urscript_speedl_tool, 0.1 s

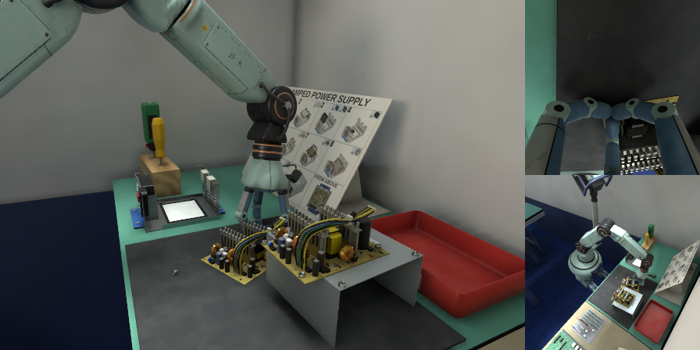R -2 325 611, -8 97 -21, 22 -19 -96, 4, tips 0 -10 133, 6 4 133, -10 6 133. Base. Camera 330, 0 31 95, 100 -1 0

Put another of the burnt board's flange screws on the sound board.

speedl(in_tool([0.000, 0.000, 0.000, 0.00, 0.00, 0.00]), a=5)
rq_move(255)
set_thumb([0.000, 0.000, 0.000])
set_index([0.000, 0.000, 0.000])
set_middle([0.000, 0.000, 0.000])
set_base([0.000, 0.000, 0.00])
